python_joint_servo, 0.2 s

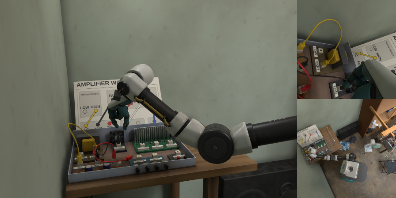R joints 77 -14 61 -24 -90 3, 733 -154 142, 2 -20 -98, 100 -6 3, 12, tips 16 28 124, 16 66 125, 7 44 74, -10 40 66, -22 39 59. Torso joints 188. Base. Camera 212 558 440, 48 -85 -22, -87 -49 -2
arm.servo_j([1.339, -0.239, 1.069, -0.411, -1.564, 0.049])
arm.gripper.move(0.012)
arm.move_thumb(0.016, 0.028, 0.124)
arm.move_index(0.016, 0.066, 0.125)
arm.move_middle(0.007, 0.044, 0.074)
arm.move_ring(-0.010, 0.040, 0.066)
arm.move_little(-0.022, 0.039, 0.059)
torso.move(0.188)
base.move(0.000, 0.000, 0.000)

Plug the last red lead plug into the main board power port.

arm.servo_j([1.209, -0.286, 1.129, -0.535, -1.528, -0.015])
arm.gripper.move(0.011)
arm.move_index(0.015, 0.066, 0.125)
arm.move_little(-0.021, 0.039, 0.060)
